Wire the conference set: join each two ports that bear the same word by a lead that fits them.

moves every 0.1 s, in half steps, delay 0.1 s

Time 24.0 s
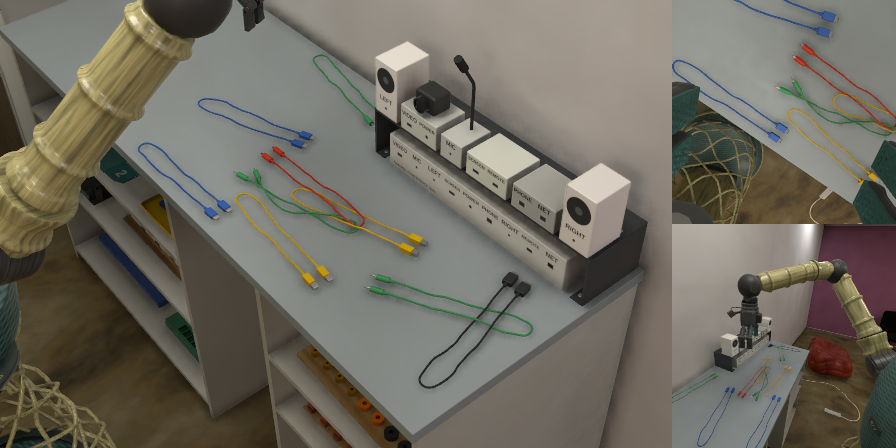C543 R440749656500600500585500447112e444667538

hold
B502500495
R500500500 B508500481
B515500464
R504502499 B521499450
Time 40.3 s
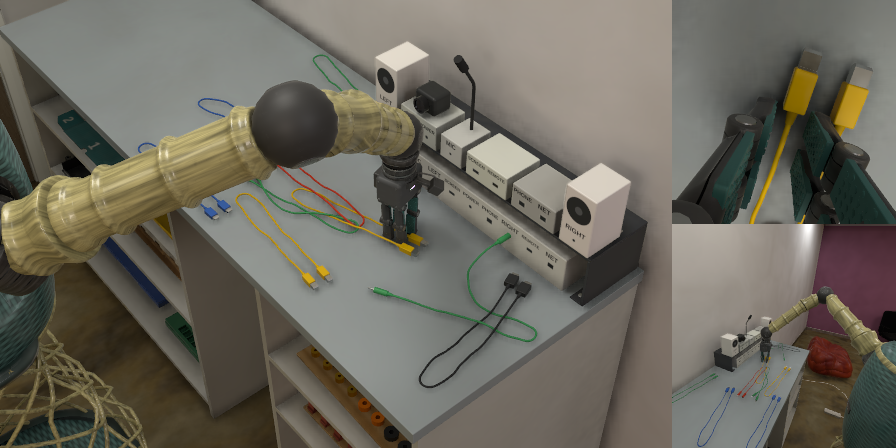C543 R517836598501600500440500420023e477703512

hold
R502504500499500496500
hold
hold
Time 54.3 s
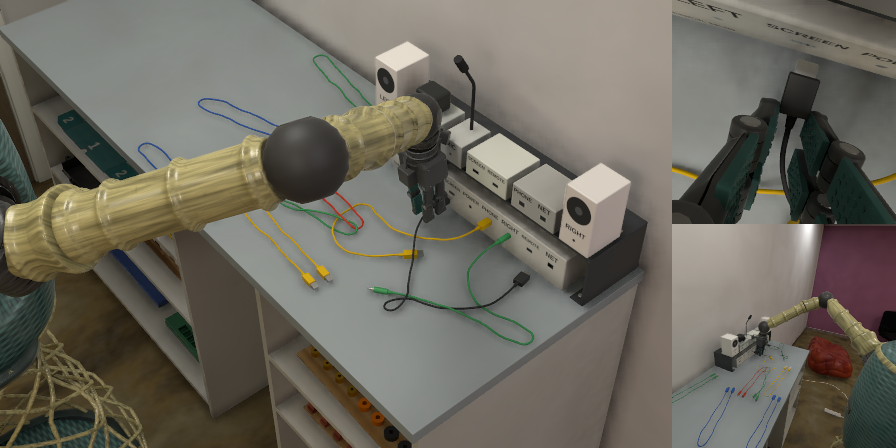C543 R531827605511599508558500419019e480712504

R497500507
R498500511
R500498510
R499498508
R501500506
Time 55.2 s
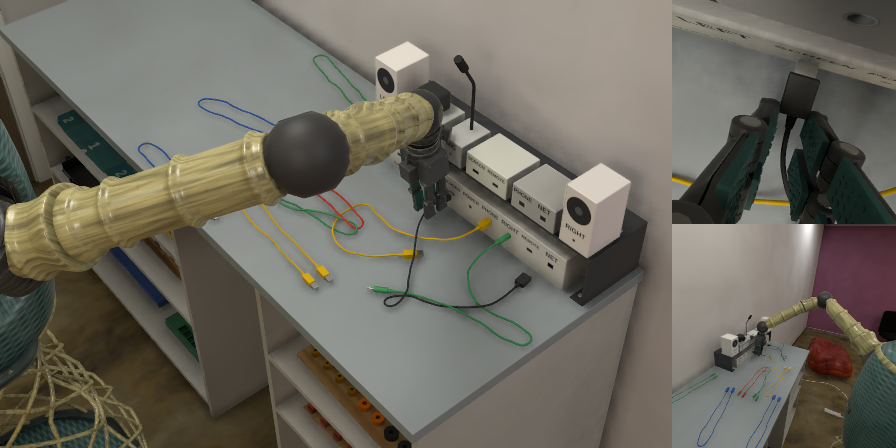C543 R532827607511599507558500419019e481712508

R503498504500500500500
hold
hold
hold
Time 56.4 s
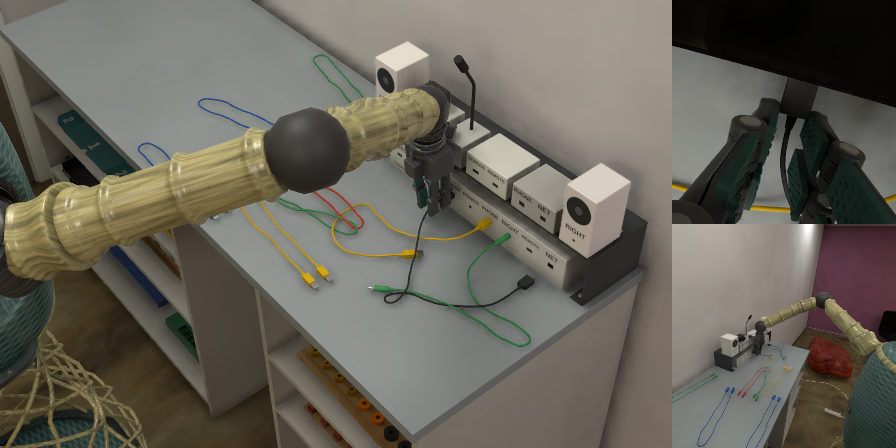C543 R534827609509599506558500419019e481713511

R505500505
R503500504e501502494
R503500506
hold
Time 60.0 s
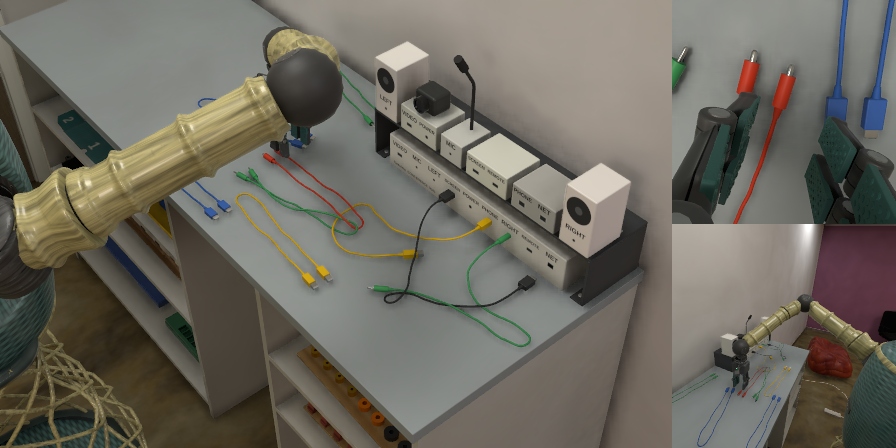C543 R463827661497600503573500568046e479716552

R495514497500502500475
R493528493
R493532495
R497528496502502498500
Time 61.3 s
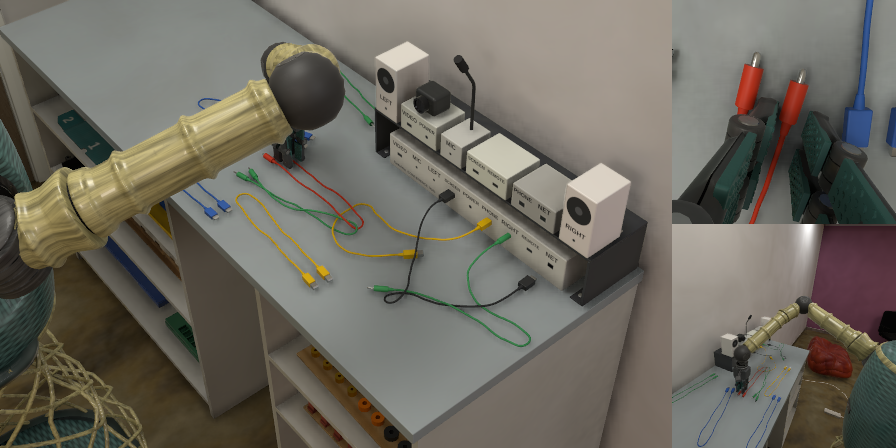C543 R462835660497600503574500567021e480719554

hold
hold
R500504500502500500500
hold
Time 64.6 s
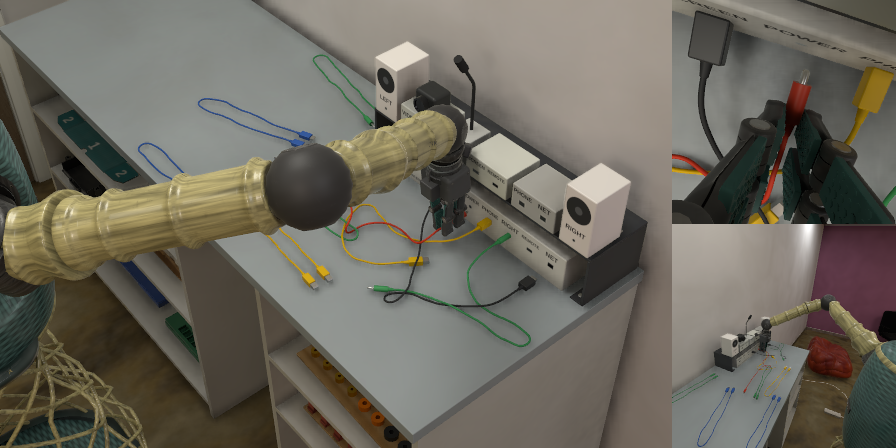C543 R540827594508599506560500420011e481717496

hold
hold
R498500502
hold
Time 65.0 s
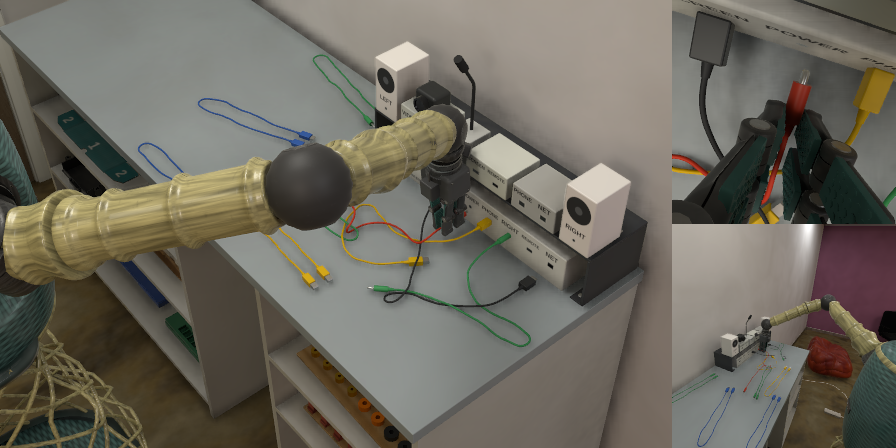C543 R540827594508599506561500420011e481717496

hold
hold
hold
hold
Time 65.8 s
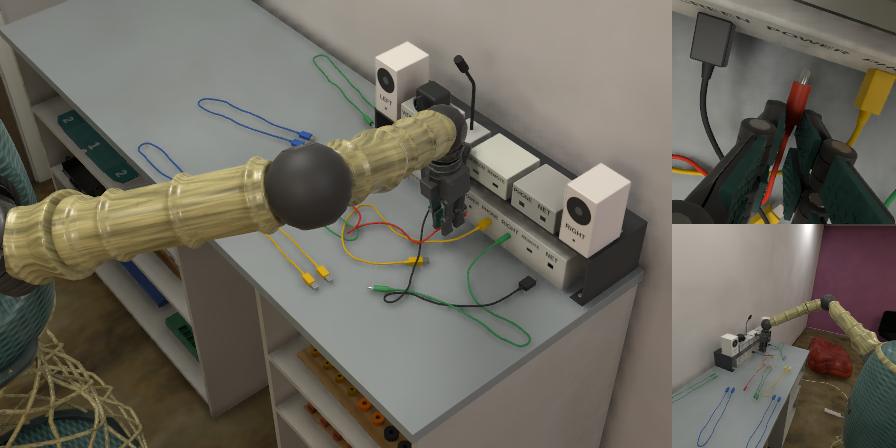C543 R540827594508599506561500420011e481717497

hold
hold
hold
hold
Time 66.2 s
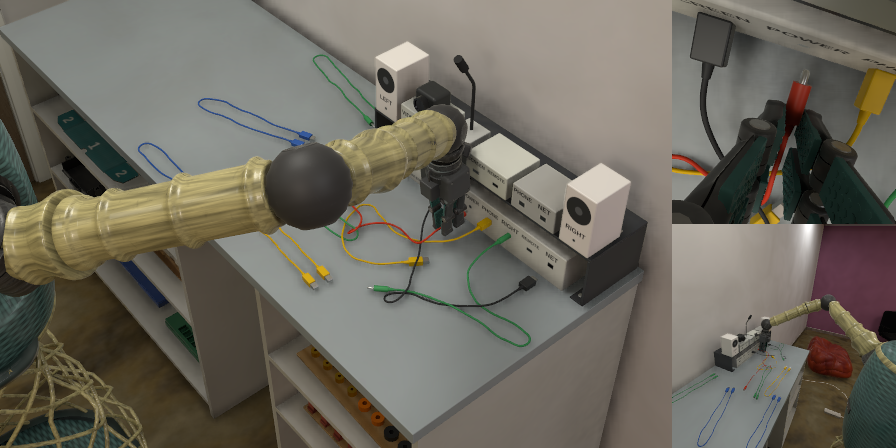C543 R540827594508599506561500420011e481717497

hold
hold
hold
hold
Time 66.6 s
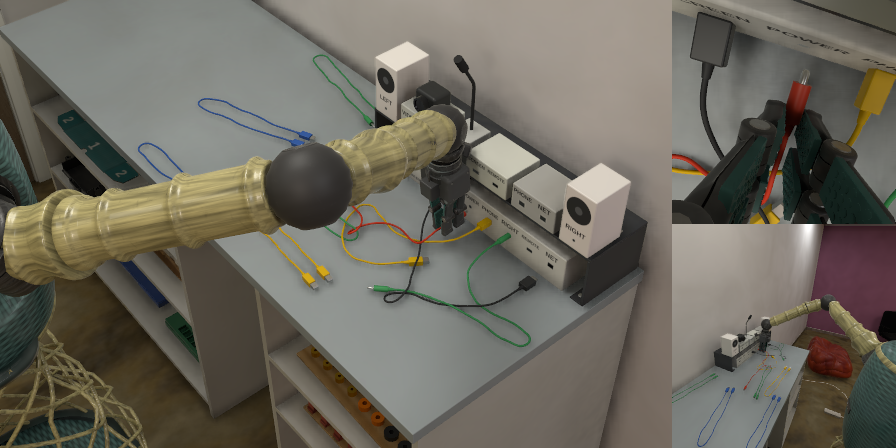C543 R540827594508599506561500420011e481717497

R499498506502502500500
R498498511
R500498512500502500500
R502498512
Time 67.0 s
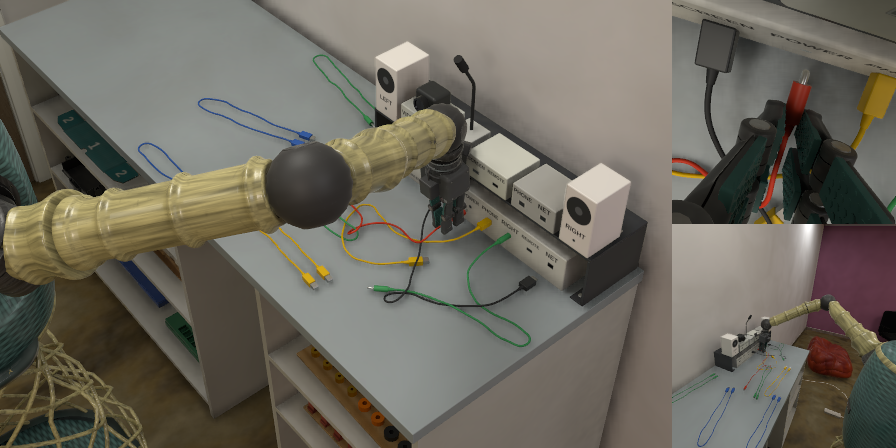C543 R540827595508599507560501420011e481717497

R504498510
R503500506
R505500505
R507498507
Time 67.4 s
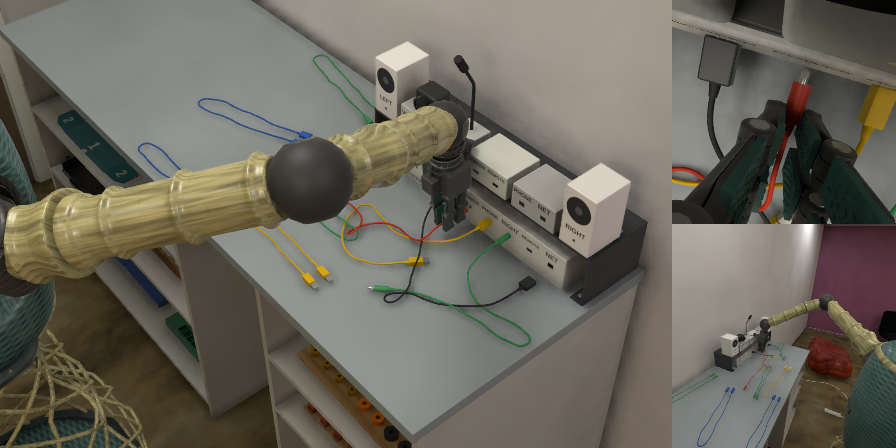C543 R541827597508599507559500419011e481717499

R505498505
hold
hold
hold
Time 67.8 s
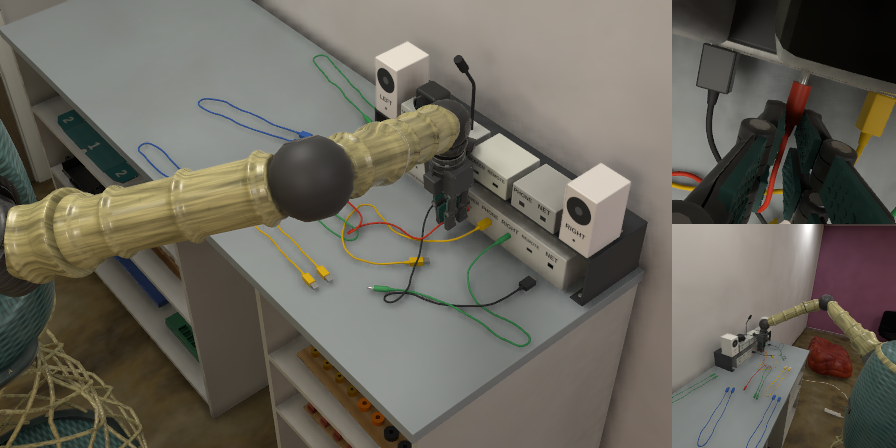C543 R542827598508599507559500420011e482717501

R507496507
R512496510
R517494515
R519494515
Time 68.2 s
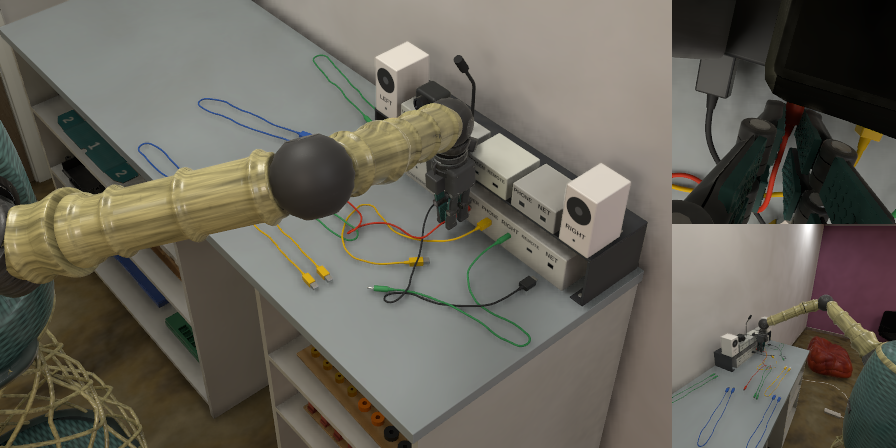C543 R542827598507600506560500420011e482717502

hold
hold
R507496505
R502496502
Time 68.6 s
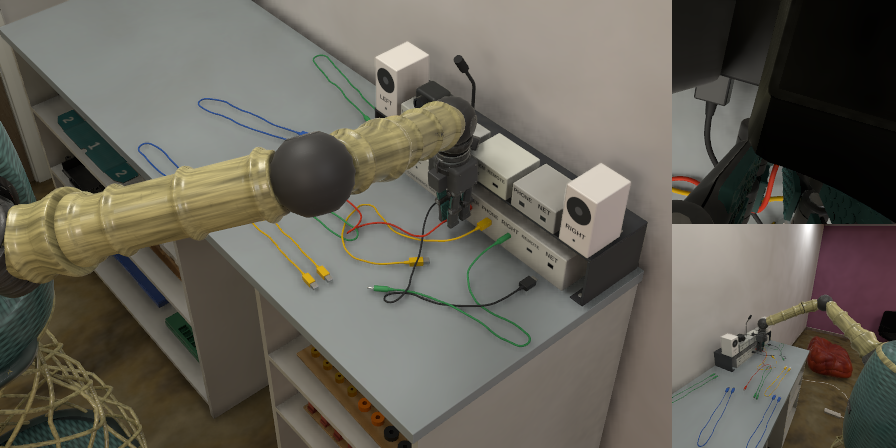C543 R543827599506600505560501420011e482718504

hold
R502494502
hold
hold
R503494504502500498535
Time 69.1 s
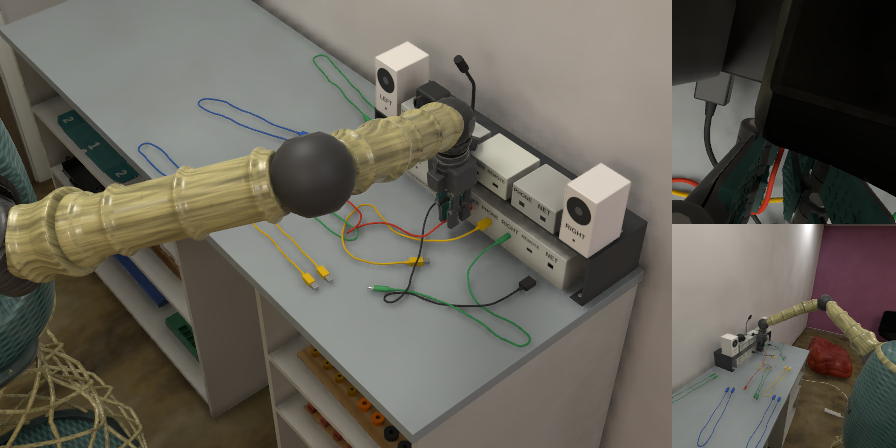C543 R543827599507600506560500420011e482717503

hold
hold
hold
hold
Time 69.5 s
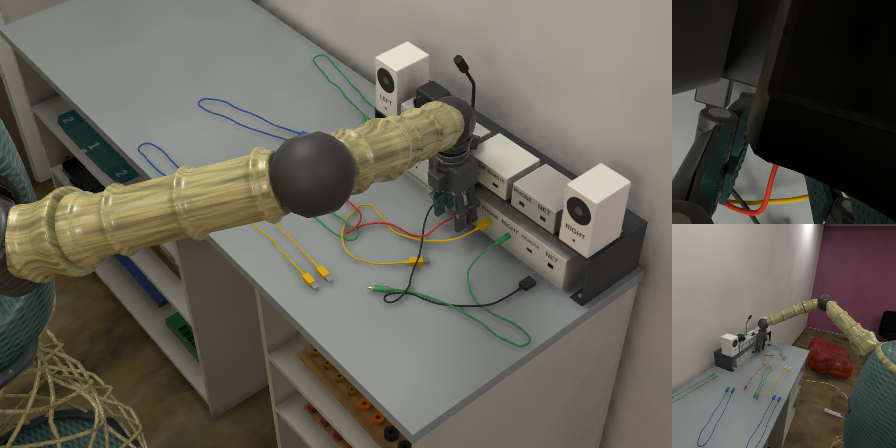C543 R544826599508599506560500420046e482717503

hold
R493492497e498502490
R489480492e495496481
R484466476e488484465
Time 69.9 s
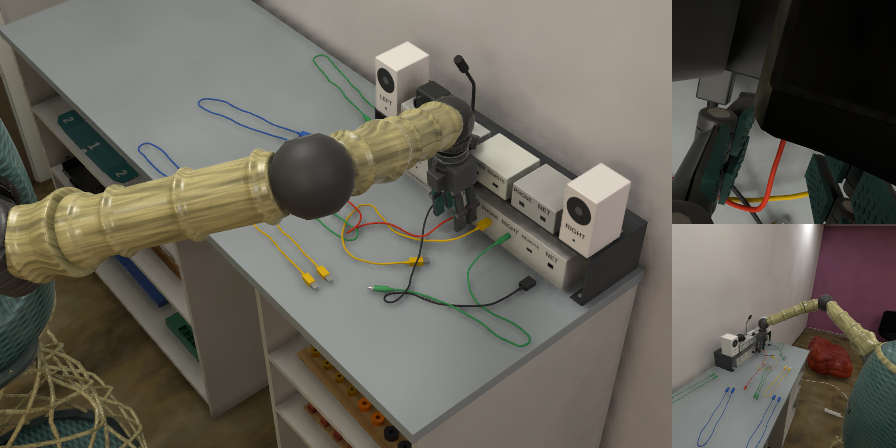C543 R543825599508599507560500420046e482717502

R484456454e485484446
R505460434498500502500e485496436
R537474419497500505500e491510443
R563488413495498505500e497520456
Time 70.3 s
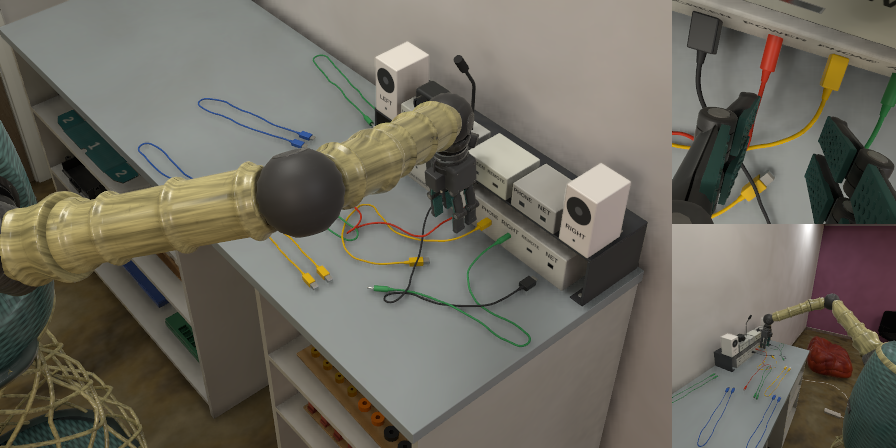C543 R542817587508600506560501420046e479715491

R575494415495498505500e499522468
R575496417497498505500e502524477
R573496417497498505500e504522485
R566508422494500503500e507524493
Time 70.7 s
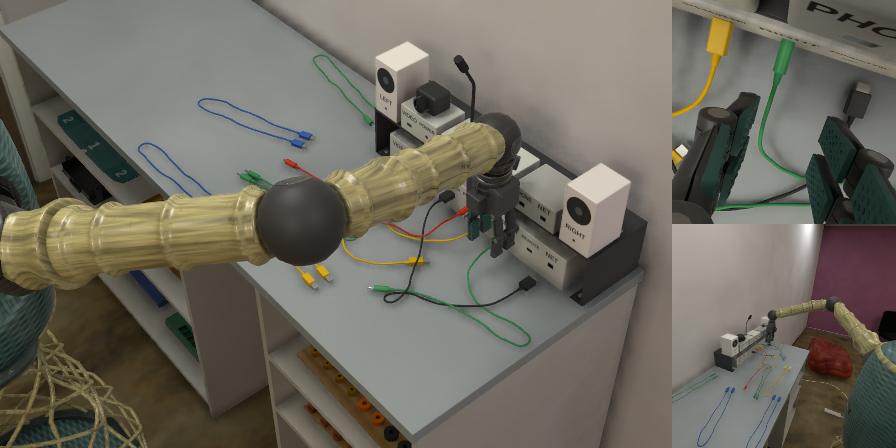C543 R558816568503600504561501421046e478720483

R557524438494500503500
R538534459
R517534483498500500500
R502522498
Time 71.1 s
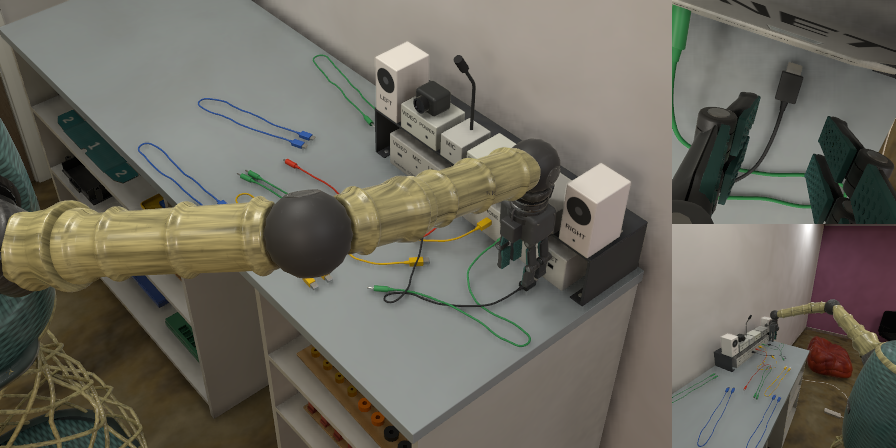C543 R569822556501600502561501421046e480725483

R496508503
hold
hold
hold
R498512502498498500483
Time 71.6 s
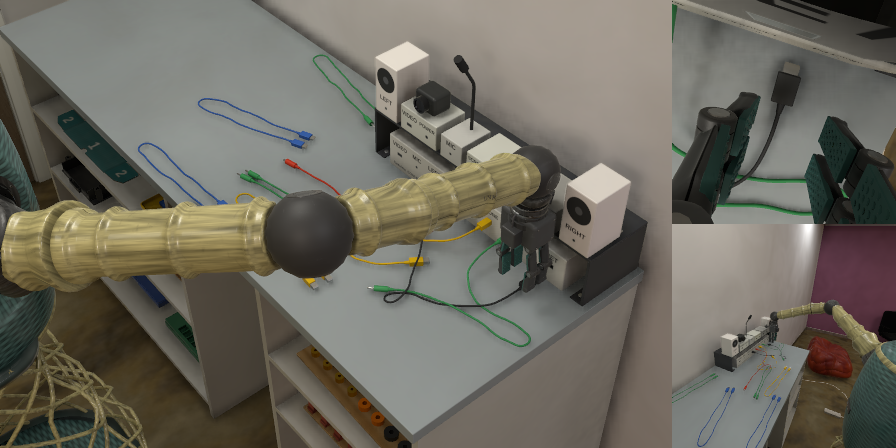C543 R569824556501600501561500421046e481726483

R497524507
R497536509
R497540509500498500500e508520509
R499536504
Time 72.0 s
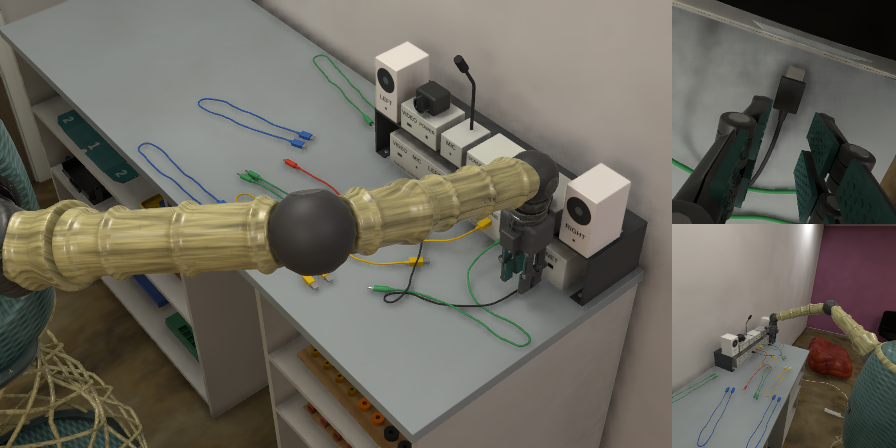C543 R569829557500600500562500421029e482727486

R498526502
R498518502
R498512502
R498506500
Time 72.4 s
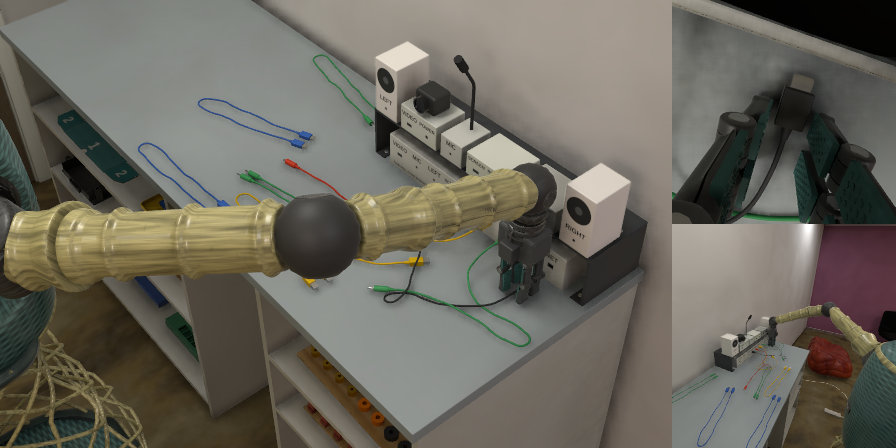C543 R569835558500600500562500422029e483730487

hold
hold
R498504500500500500490
R498504500500500500490
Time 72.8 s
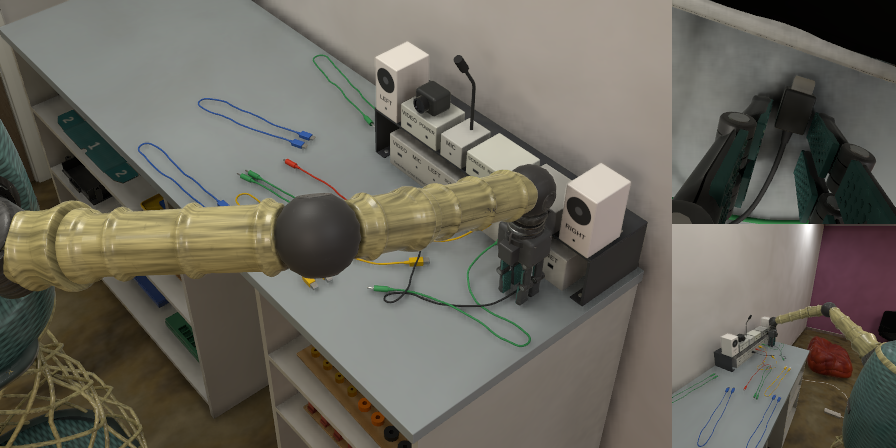C543 R569836558500600500562500422029e483730487

R500504498500500500490
R500504498500500500490
R500504498500500500490
R500504500500500500490
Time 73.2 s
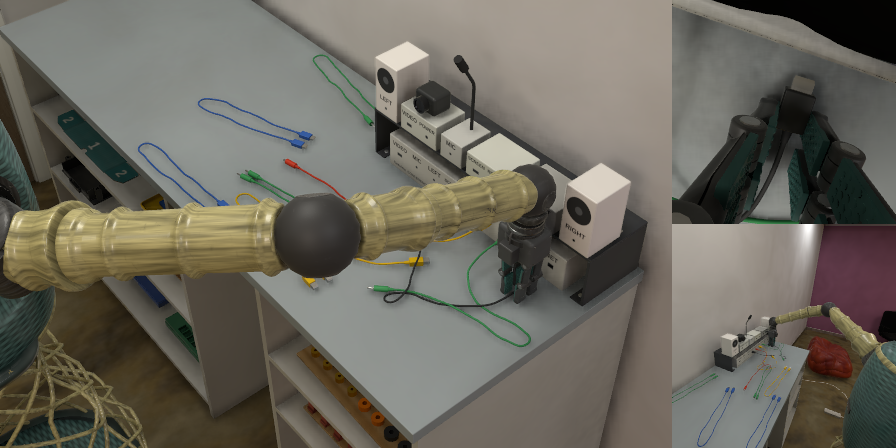C543 R569836558500600500562500422019e483730487

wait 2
R498488500
R498470500
R491442508
R483418519500500498500e488468488
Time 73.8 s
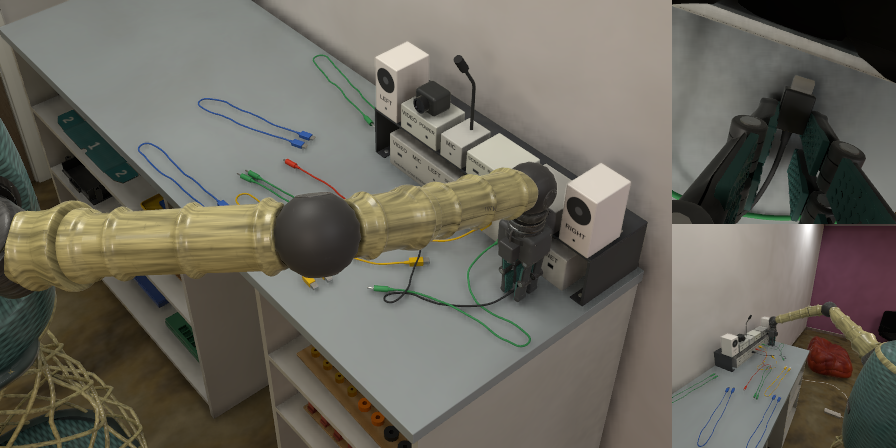C543 R569833558500600500562500422019e483729487

R476404528e486462490
R469400535e485458494
R455408544500500500500
R440422553500502498500
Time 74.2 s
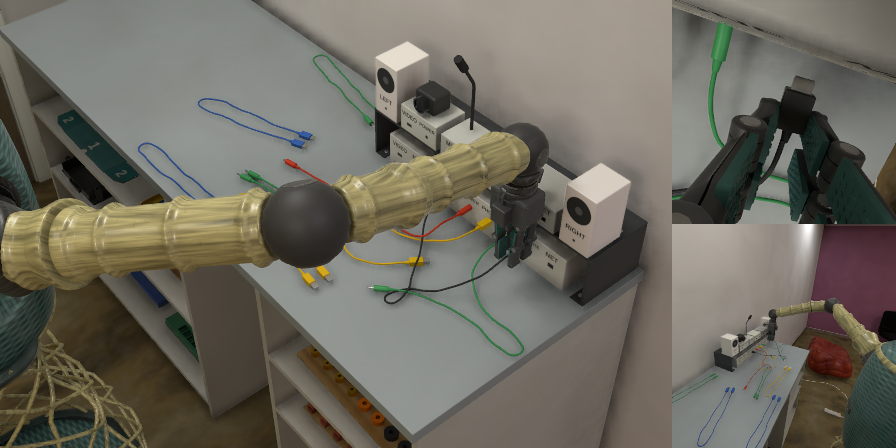C543 R564814563502600501562500422019e479721484

R427440559502502498500e483460497
R419454564502502498500e486466498
R420470568502502498500e489470508
R428482569502502498500
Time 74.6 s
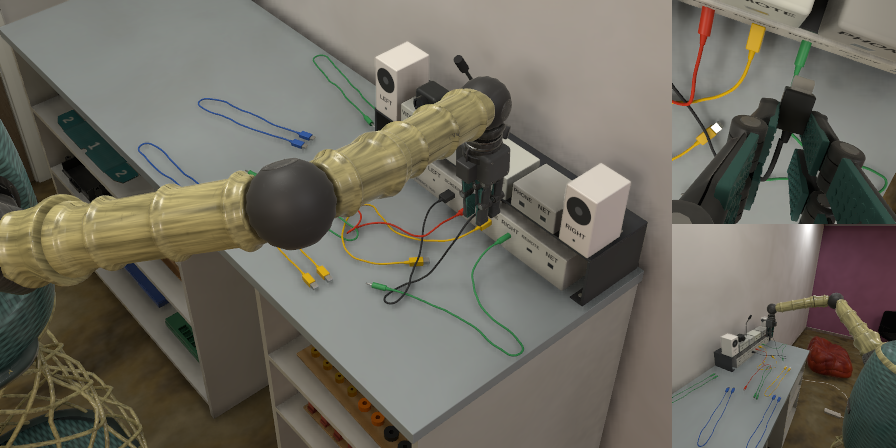C543 R550800576504600501561499421019e475712484

R455502568
R484516563502500500500
R505524544
R514520524
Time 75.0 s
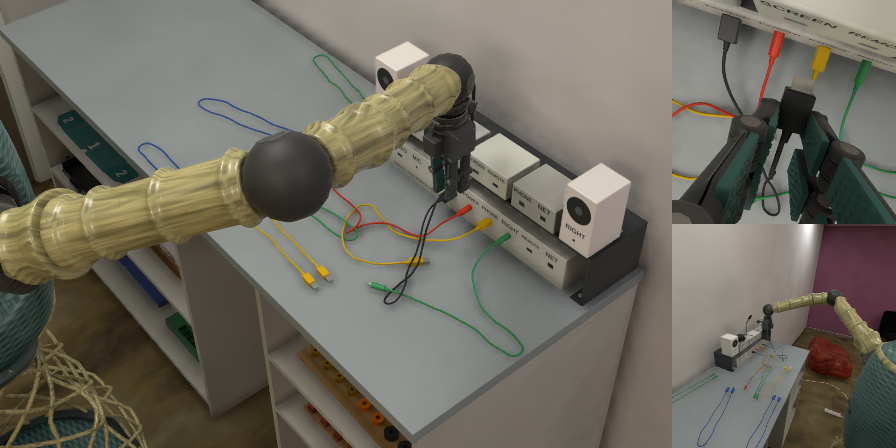C543 R540800590506600502561498420019e475707492

R511510508
hold
hold
hold
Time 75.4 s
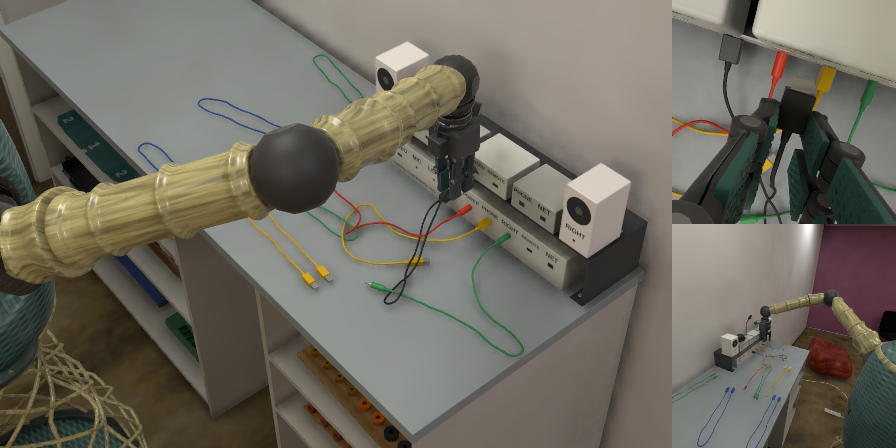C543 R542803593505600502561499420019e477708496

R499498504502500500500
R500498510
R500498512e503506506
R502500512
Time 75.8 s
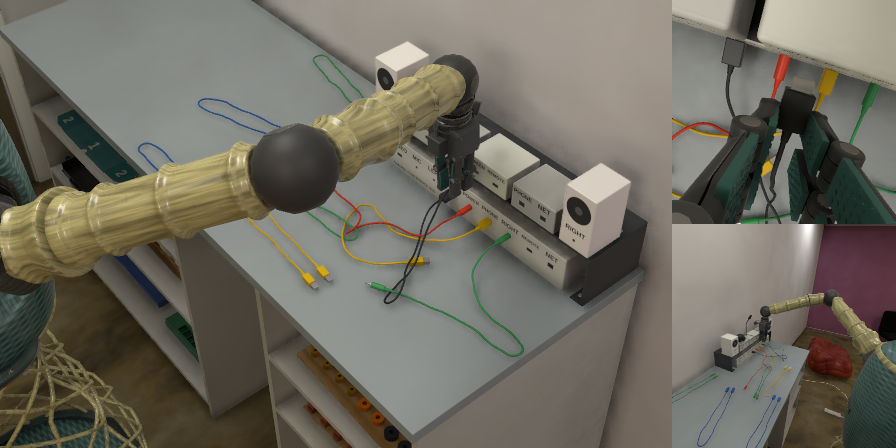C543 R542803594506600503561499420019e477708496

R503500508
R505496507502500500500
R507496507
R507498507
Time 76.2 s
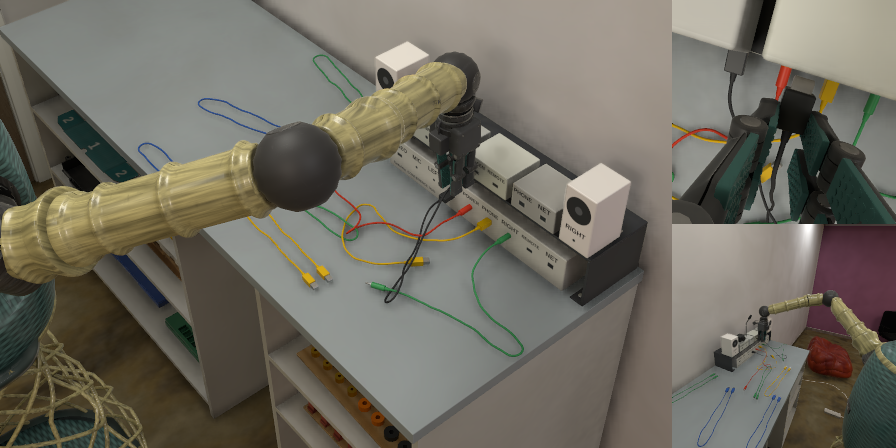C543 R543803596506600504561500420019e478709497

R503500506
hold
hold
hold
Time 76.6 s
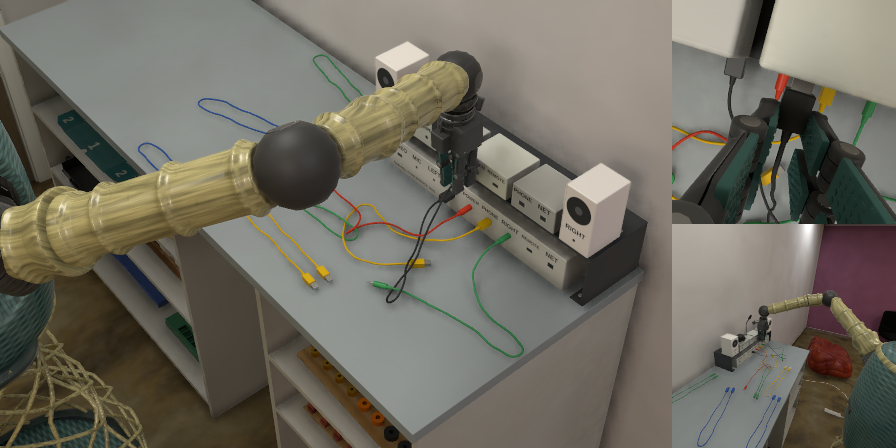C543 R544803596505600504561500420019e478709498

hold
R503498504
R501498504
hold
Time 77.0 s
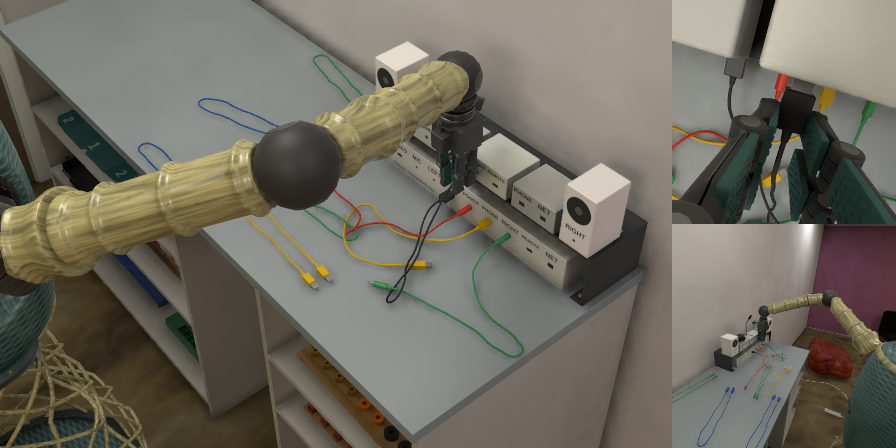C543 R544803596505600504561500420019e478709498

R499500506
R501502504
R502504502
R502500500
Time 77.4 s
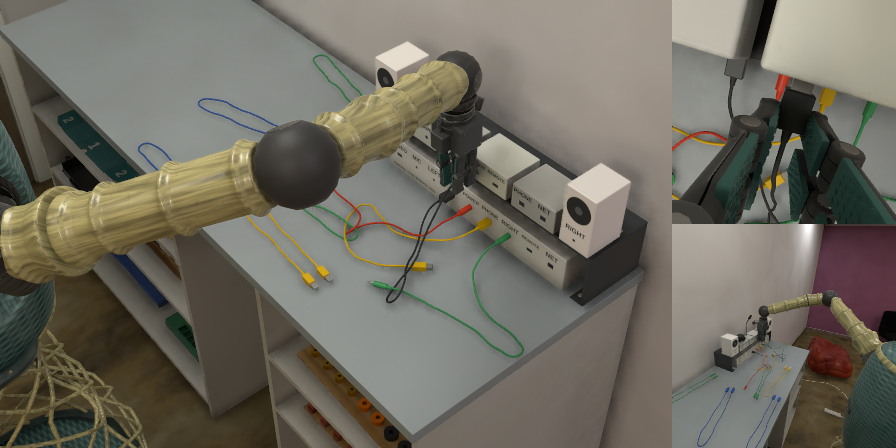C543 R544803597506600504560500420019e478709498

R500496500
R500494500
R498494502
hold
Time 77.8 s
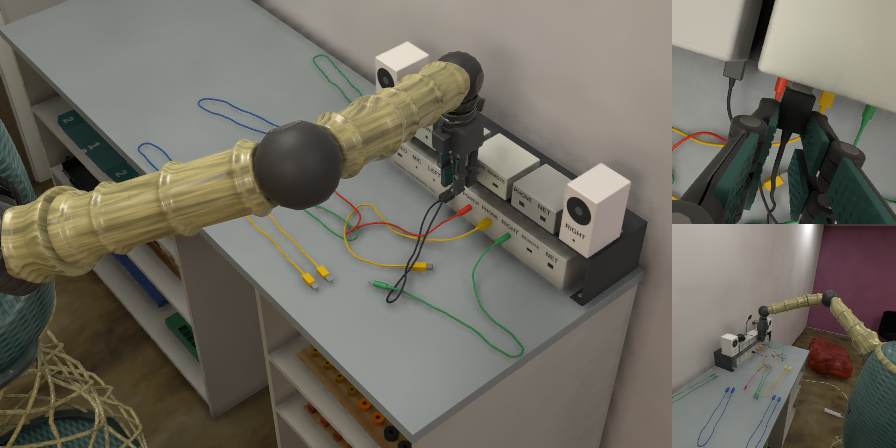C543 R544803597505600504561500421019e478709498

R501496504
hold
hold
R505496507
